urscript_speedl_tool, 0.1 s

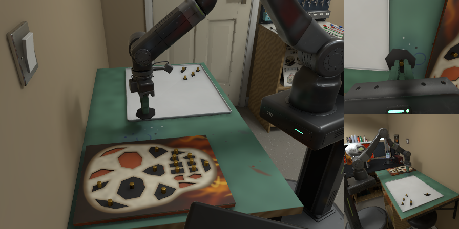R -96 496 873, 1 100 0, 31 0 -95, 10. Base. Camera 571, 0 51 86, 100 0 0

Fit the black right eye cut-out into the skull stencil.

speedl(in_tool([-0.149, 0.240, 0.010, -0.05, -0.01, -0.76]), a=5)
rq_move(254)
set_base([0.000, 0.000, 0.00])
